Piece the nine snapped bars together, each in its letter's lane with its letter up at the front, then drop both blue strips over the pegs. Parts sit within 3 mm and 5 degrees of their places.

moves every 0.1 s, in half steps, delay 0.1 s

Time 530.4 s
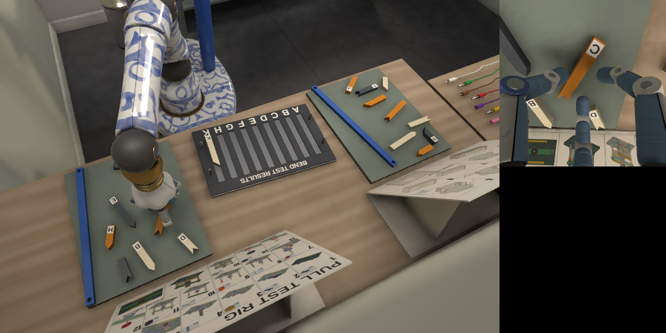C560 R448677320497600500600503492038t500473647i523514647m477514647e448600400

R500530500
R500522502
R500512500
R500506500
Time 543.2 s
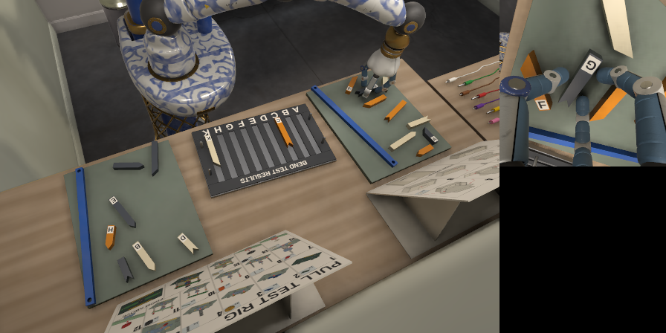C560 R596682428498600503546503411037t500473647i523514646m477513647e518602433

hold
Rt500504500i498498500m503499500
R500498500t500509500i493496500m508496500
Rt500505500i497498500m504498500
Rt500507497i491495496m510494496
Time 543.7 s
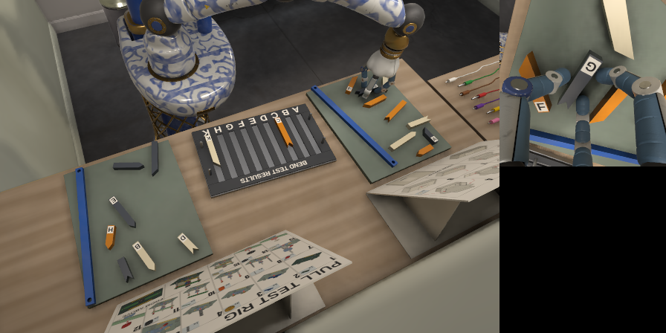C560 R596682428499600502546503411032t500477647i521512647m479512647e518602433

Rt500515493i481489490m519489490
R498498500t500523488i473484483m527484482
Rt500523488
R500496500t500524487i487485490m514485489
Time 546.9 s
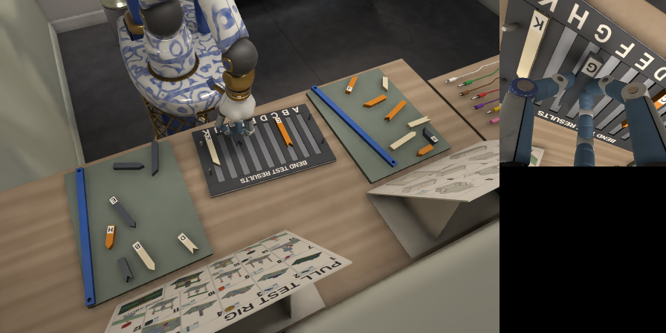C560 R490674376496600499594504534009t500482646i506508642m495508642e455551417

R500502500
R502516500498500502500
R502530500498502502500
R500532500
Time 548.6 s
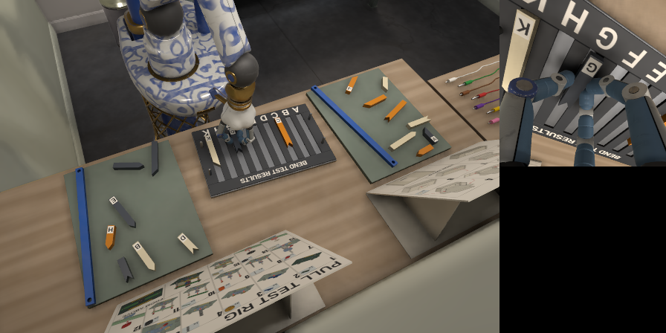C560 R491682376495600498594505533012t500481646i507509642m494509643e460554411

Rt500498500i502501500m498501500
Rt500493500i509503502m491503502
Rt500492500i512503503m488503503
Ri512502503m488502503
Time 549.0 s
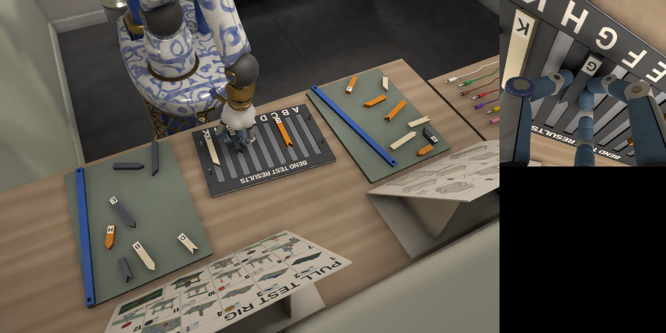C560 R491682376495600498594505533018t500478646i510511643m491511643e460554411

R500496500t500499500m492501502
R500486500i506501502m493501502
R500474500
R498460498
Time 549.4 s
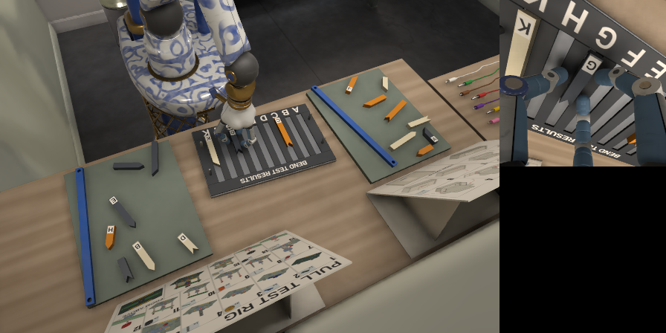C560 R491681376495600498594505533035t500473646i521513646m479513646e459554412

R496452493500498500500
R487458476500496500500
R475468458500494500500
R460484437500492500500
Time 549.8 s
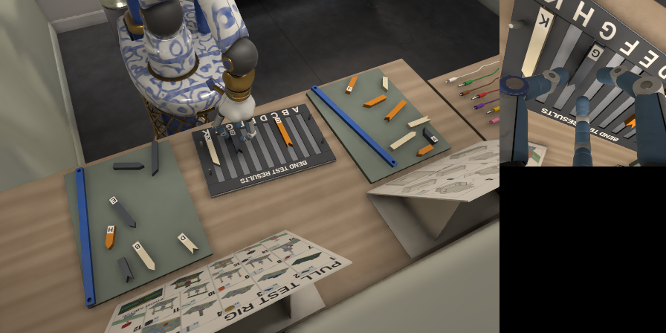C560 R489672374495600498594505534037t500473646i523513646m477513646e454551417

R450496418500488500500
R444500405500486500500
R439500400500486500500
R436500399500486500500
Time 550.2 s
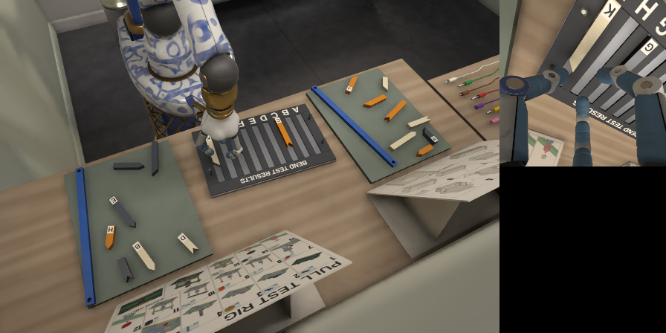C560 R479670357496600498591505542037t500473646i523513646m477513647e451553410

R436500399498486500500
R436502399498486500500
R436502399498486500500e484532440
R436500397498486498500e482536440
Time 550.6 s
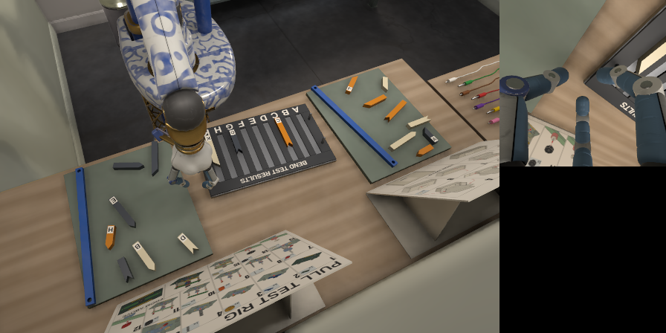C560 R465670334496600499585504552037t500473646i523513646m477513647e447559397

R438500396498486498500
R436502399498486500500
R439506402498486500500
R448510415500488500500
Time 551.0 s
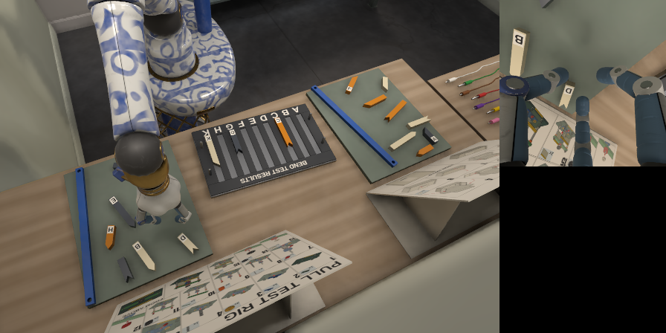C560 R451670312497600499579503561037t500473646i523513646m477513647e442569383

R457516429498490500500
R471516451498494500500
R486512470498496500500
R495506487
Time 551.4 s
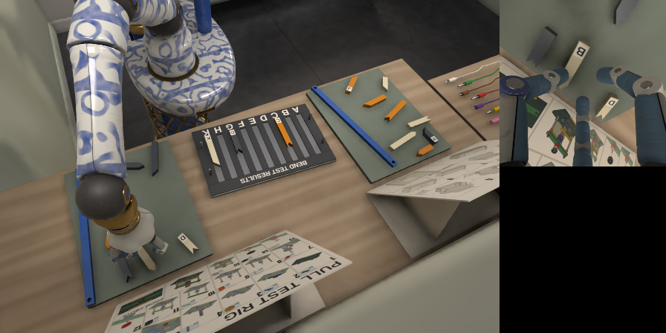C560 R441673296498600499574502567037t500473646i523513646m477513647e437581372

hold
hold
R500516500
R498534500500498500500
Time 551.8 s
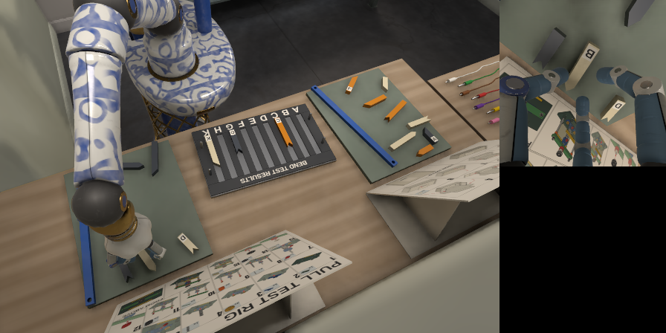C560 R440673294498600498574503567037t500473646i523513646m477513647e437582371

R498538500
R500532500
R500522502
R500512502
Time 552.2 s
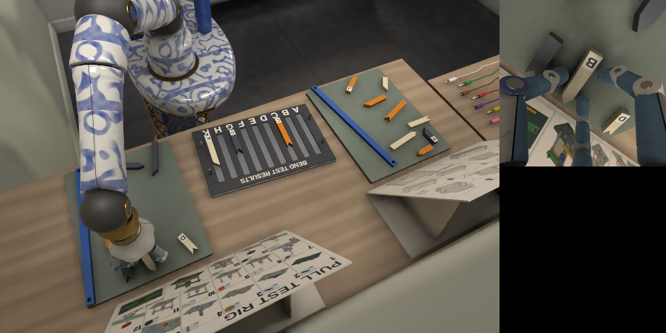C560 R440681294498600498573503568037t500473646i523513646m477513647e437585369

R500506500
R500502500
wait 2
Rt500505500i496497500m505498500
Rt500510500i491495500m509495500
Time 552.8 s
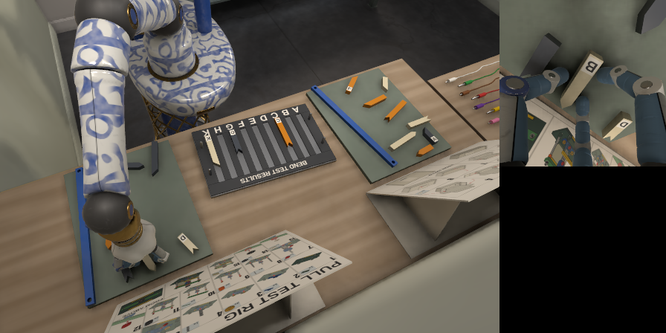C560 R440683294498600498573503568037t500473646i523513646m477513646e437586369

Rt500511500i490494500m510495500
Rt500505498i493496497m507496497
R498500500t500511494i484491491m516490491
Rt500519489i477485483m524485483
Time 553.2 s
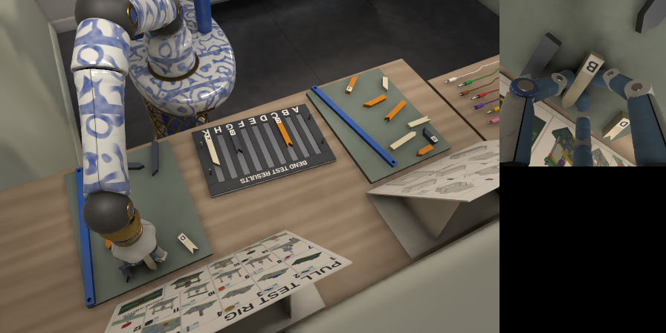C560 R440683294498600498573503568021t500481647i516510647m484510647e437586369

Rt500522488i479485484
Rt500523488i484486487m517486487
Rt500522488i484486487m516486487
hold
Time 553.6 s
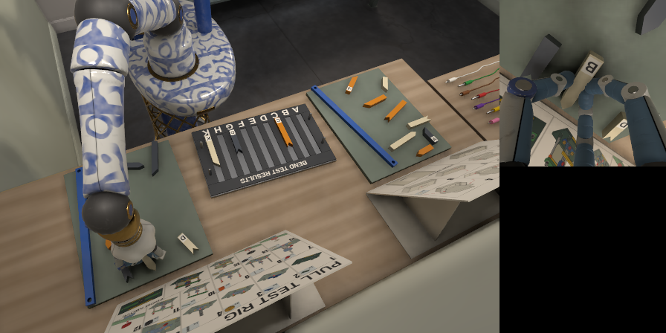C560 R440683294498600498573503568009t500482645i506508642m494508642e437586369

hold
R500498500
R500490500
R500480500
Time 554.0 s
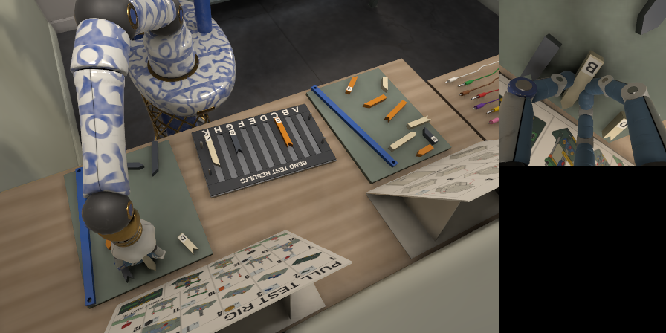C560 R440682294498600498573503568009t500482645i506508642m495508642e437586369

R502466502
R503454504
R513452514500502500500
R526460529500504500500
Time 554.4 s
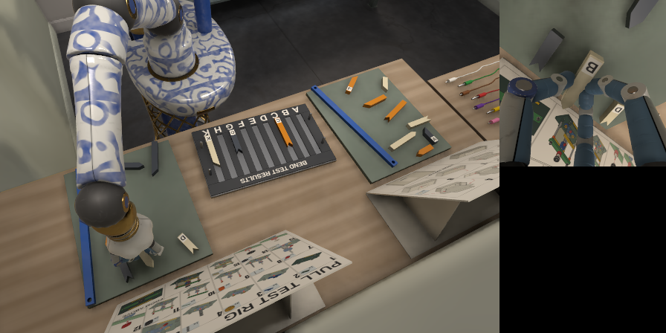C560 R440674295498600498573503568009t500482645i506508642m495508642e437582371

R547474548500506500500
R567488566500508500500
R578496582500510500500
R586498590500510500500
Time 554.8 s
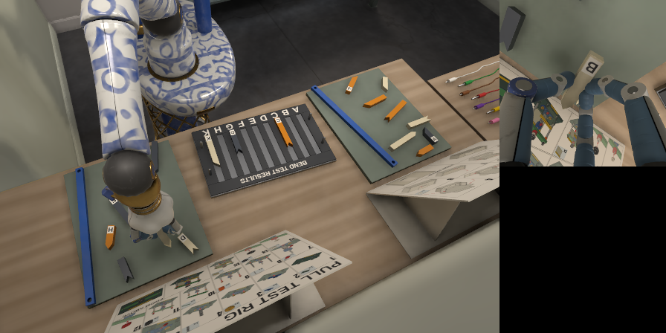C560 R452670307497600497577504564009t500482645i506508642m495508642e441573379

R591500594502510500500
R591500594502512500500
R591498594502512500500
R591498596502512500500
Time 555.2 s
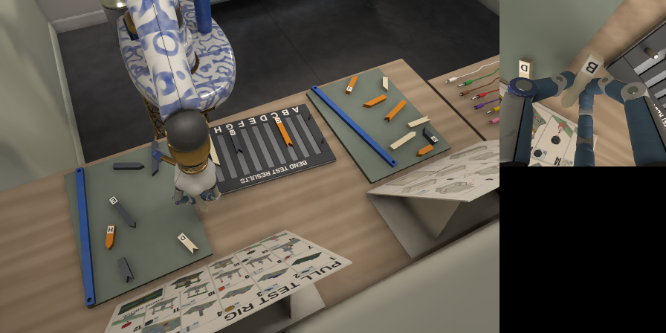C560 R472670328497600497582504557009t500482645i506508642m495508642e449563391

R593500595502510500500
R593500593502510500500
R591498594502512500500
R591498594502512500500
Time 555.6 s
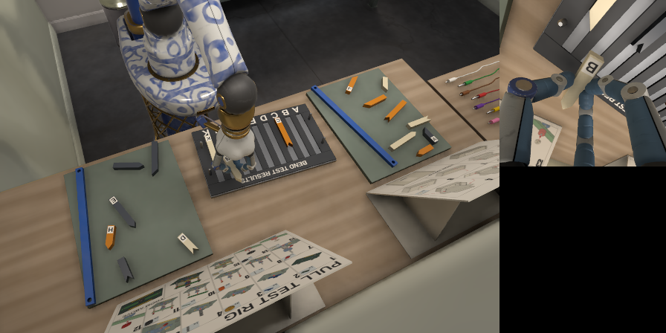C560 R492670349497600497587504550009t500482645i506508642m495508642e457558402

R591500594502510500500
R591500594502510500500
R591500594502512500500
R588502592500512500500
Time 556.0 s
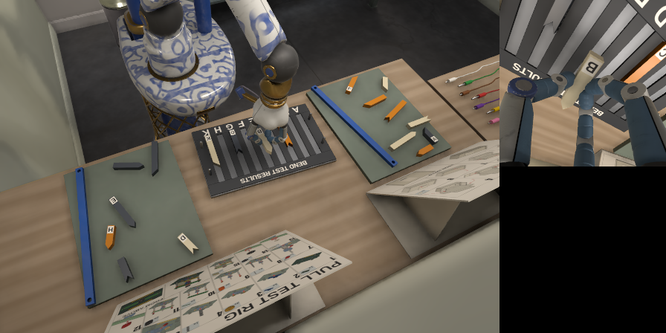C560 R513670370496600498591504542009t500482645i506508642m495508642e464556410

R583508585500510500500
R570514571502508500500
R552514553502506498500
R532514534502504498500
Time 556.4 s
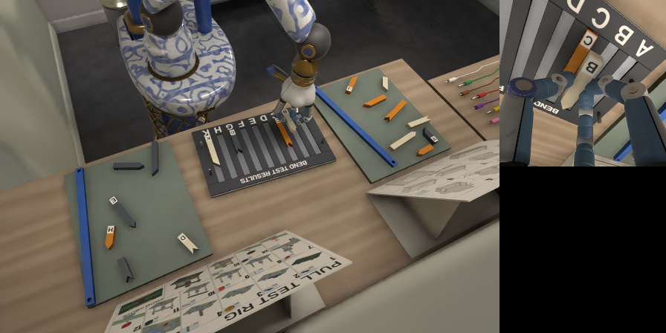C560 R530672388495600498593505535009t500482645i506508642m495508642e474558414

R518508519
hold
hold
hold
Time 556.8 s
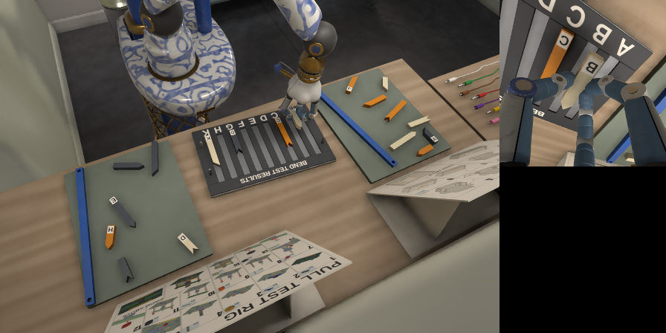C560 R533674392496600499594504534009t500482645i506508642m495508642e477560415

hold
R502516498498502502500e517508503
R501532496497502505500
R502534498
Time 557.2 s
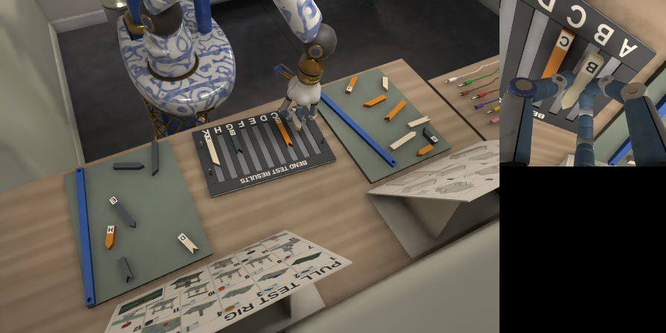C560 R533676391495600498594505533009t500482645i506508642m495508642e478560415

R498528498
R498518498
R500512500
R500508500
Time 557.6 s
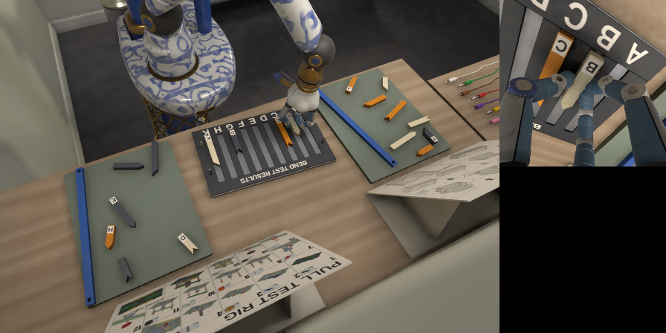C560 R533682391494600497594506533009t500482645i506508642m495508642e482563414

R500506500
R500504500
hold
hold
R500500500t500511495i492492494m508492494
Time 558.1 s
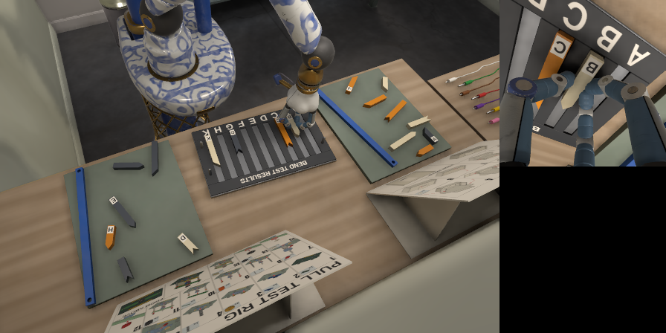C560 R533683391494600497594506533009t500482645i506508642m495508642e483563413

Rt500499500i499500500m501500500
Ri501500500m499500500
R500500500t500498500i501501500m499501500
Rt500498500i502501500m498501500
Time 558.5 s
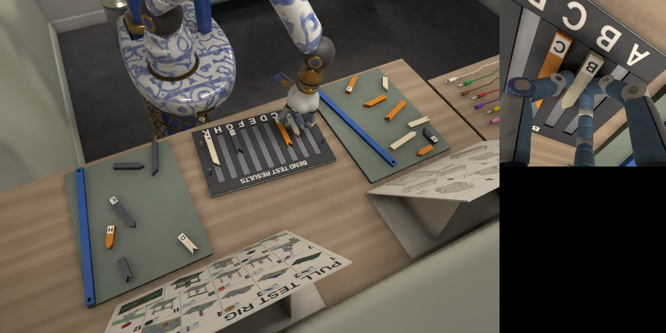C560 R533682391494600497594506533012t500480646i507509643m493509643e483563414

Rt500498500i502501500m498501500
Rt500493501i509503502m491503502
Rt500492501i512503503m488503503
Rt500491501i512503503m488503503
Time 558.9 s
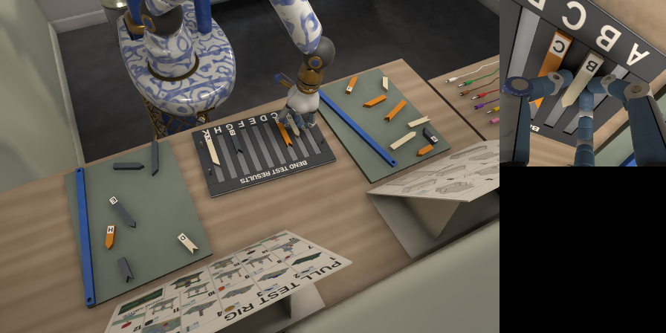C560 R533683391494600497594506533018t500478645i510511643m491511643e483563413

R500498500t500493501i509502503m490502503
R500488500t500494501i508502503m491502503
R500476500i507502502m493502502
R500460502500502500500t500500501i503501500m498501500
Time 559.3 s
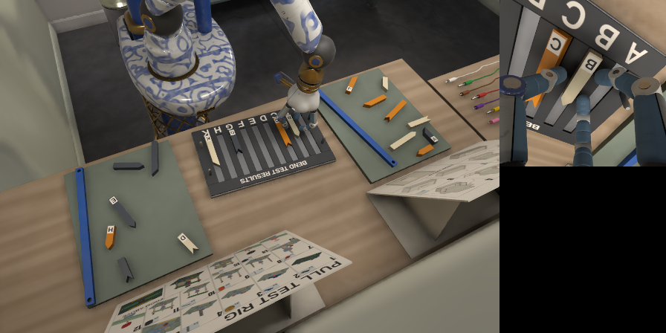C560 R533681391494600497594506533038t500469647i521513646m478513646e482563414

R505450505500504500500t500504500i500500499m501500500
R520456516500508500500t500506500i499499500
R537468529500516500500
R554484544500524500500
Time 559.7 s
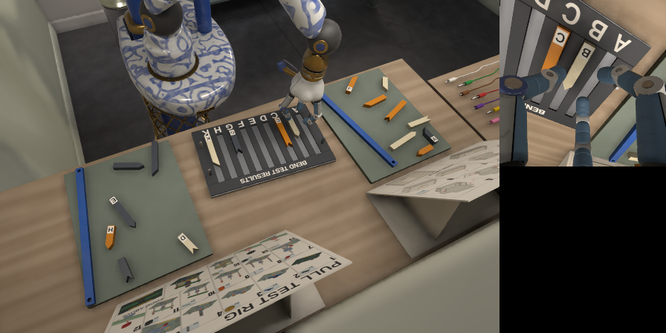C560 R535672393494600497595506530040t500471647i524514646m476514647e479560417

R571494557502530500500
R581500565502536498500
R586502570500540498500
R586500572500540498500
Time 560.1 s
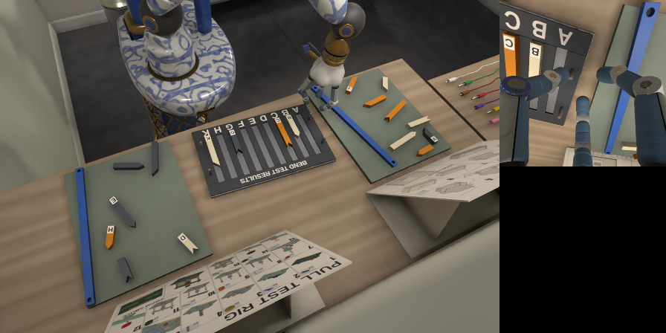C560 R550670405494600499600506507037t500474647i523513647m477514647e487564421

R586500572502538498500
R586502572501538496500
R584506568499538496500
R574514560499534496500
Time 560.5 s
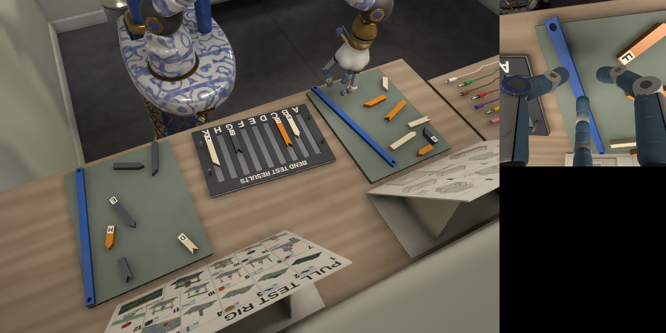C560 R569670421495600501597505477037t500474647i523513647m477514647e499573428

R561522549500528498500
R541520532502518498500
R524516519502510498500
R510508508
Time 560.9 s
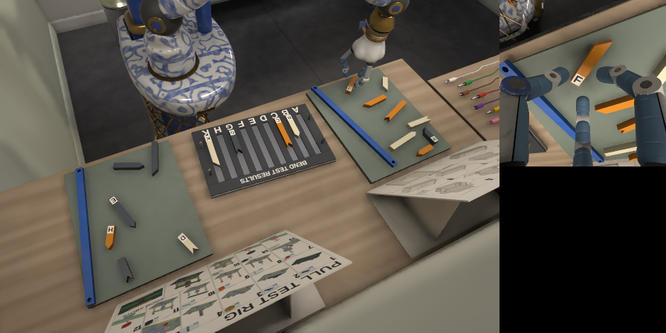C560 R583674432496600501590504457037t500474647i523513647m477514647e509583434

R502502502500502498500
R500500498500500498500
hold
R500502500
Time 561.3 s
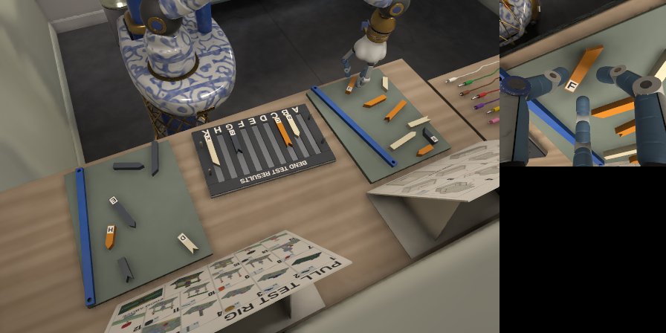C560 R584675433497600501589503455037t500474647i523513647m477514647e510585435

R500512500
R500524498
R500530498
R500530500
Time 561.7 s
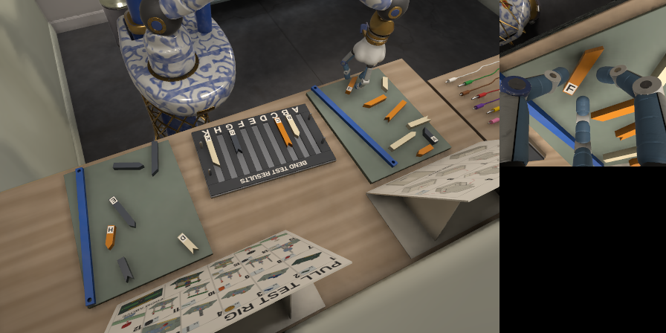C560 R584678433497600501589503456037t500474647i523513647m477514647e510586435

R500522500
R500514500
hold
hold
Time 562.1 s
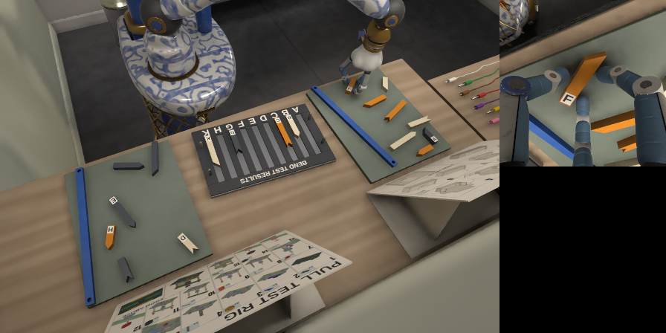C560 R585683433497600501590503456037t500474647i523513647m477513647e512588434

R498500500t500504500i497499500m503498500
R498498500t500509500i492496500m508495500
Rt500503499i496498499m503498499
Rt500510496i487493494m513492494
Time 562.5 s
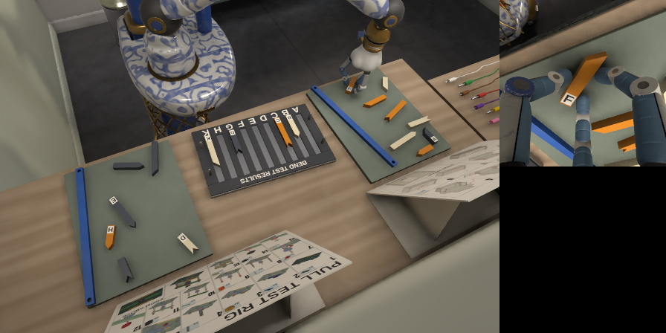C560 R584682433497600501590503456028t500479647i520511647m481511647e512588434

Rt500518491i477487487m522487487
Rt500524487i472484481m528484481
Rt500523488i480485486m520486486
R500496500t500524487i489486491m512486490
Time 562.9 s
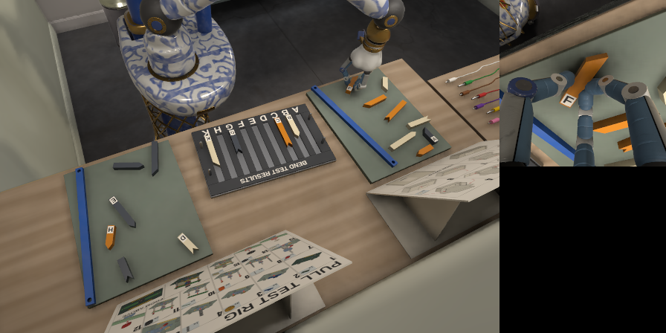C560 R584682433497600501590503456009t500482645i505508641m494508641e512588434

R500486500t500522488i485487488m515487488
R500472500
R498460498
R491452494500506500500
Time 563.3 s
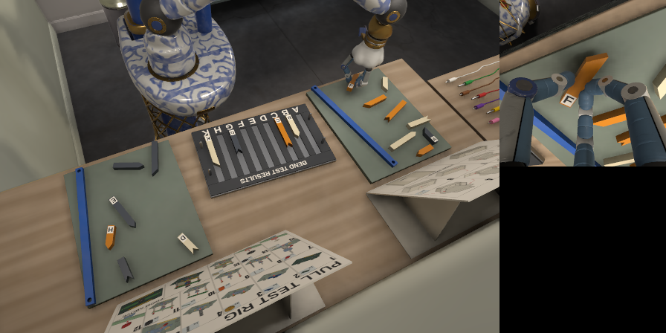C560 R584678433497600501590503456009t500482645i505508641m494508641e511586434

R474456485500518500500
R457466472500532500500
R432482457500552500500
R411494445500568502500
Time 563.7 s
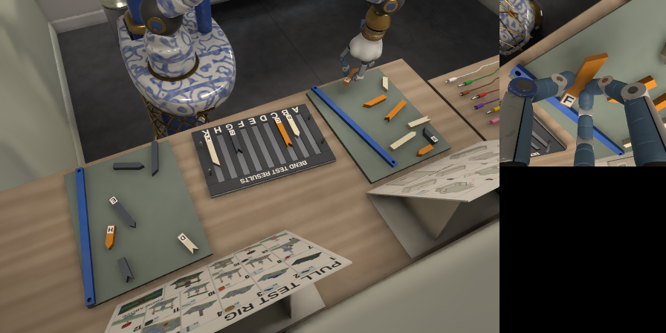C560 R577670429498600502580502439009t500482645i505508641m494508641e505578434

R399496437500576502500
R392498434500580502500
R388498431500584502500
R388498431500584502500
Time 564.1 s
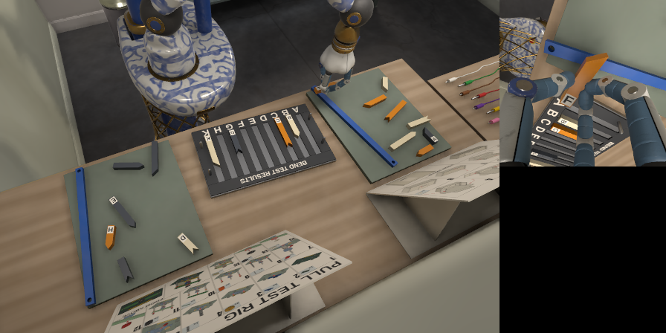C560 R554670415500600503532503405009t500482645i505508641m494508641e491565432

R390498431500584502500
R390498431500584502500
R390500431500582502500
R390500431500582502500
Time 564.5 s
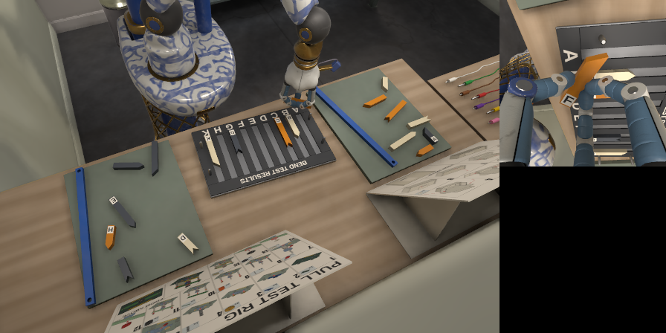C560 R530670399502600504468504406009t500482645i505508641m494508641e477556430

R390500433498582502500
R392502434498580502500
R407508444500570502500
R425516454500556502500
